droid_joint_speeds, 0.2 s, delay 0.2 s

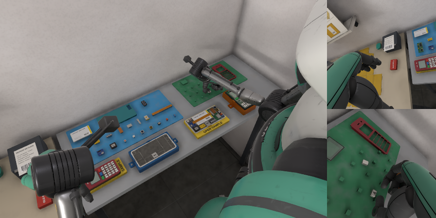R joints 13 12 8 80 -26 -101 100, 396 -449 18, -1 1 -100, -41 -91 0, 7, tips 18 31 106, 18 63 108, 6 44 74, -10 40 66, -22 39 60. L joints 19 52 0 134 49 -99 34, 415 274 340, 0 0 -100, -100 0 0, 96, tips 15 12 123, 21 -106 124, 4 -106 125, -12 -107 122, -28 -104 102. Torso joints 341. Base. Camera 116 328 812, 39 -53 -75, -83 -56 -3

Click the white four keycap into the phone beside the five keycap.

[-0.24, -0.05, 0.00, 0.23, -0.09, 0.35, 0.28, 0.93, 0.000, 0.000, 0.000, 0.000, 0.000, 0.000, 0.000, 0.000, 0.000, 0.000, 0.000, 0.000, 0.000, 0.000, 0.000, -0.01, 0.00, 0.02, 0.00, 0.00, 0.00, 0.00, 0.00, 0.000, 0.000, 0.000, 0.000, 0.000, 0.000, 0.000, 0.000, 0.000, 0.000, 0.000, 0.000, 0.000, 0.000, 0.000, 0.000, 0.000, 0.000, 0.00]
